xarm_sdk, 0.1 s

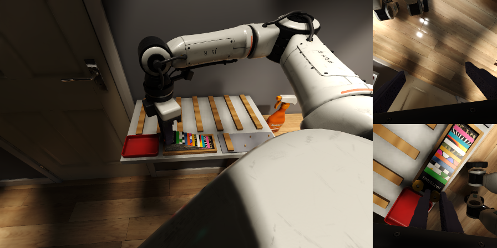R 403 -201 79, 0 0 -100, -98 19 0, 20. L 405 245 254, 0 0 -100, 0 100 0, 128. Base. Head -40 46. Camera 131 -52 456, 53 -45 -72, -65 -76 0
right.set_servo_cartesian([403.1, -200.8, 79.2, 180.0, -0.1, -100.8])
right.set_gripper_position(130)
left.set_servo_cartesian([405.3, 245.3, 254.4, -180.0, 0.0, -180.0])
left.set_gripper_position(850)
base.move(0.0, 0.0, 0.0)
head.move(-40.4, 45.9)

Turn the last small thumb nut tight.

right.set_servo_cartesian([402.9, -200.8, 79.5, 180.0, -0.1, -100.6])
right.set_gripper_position(233)
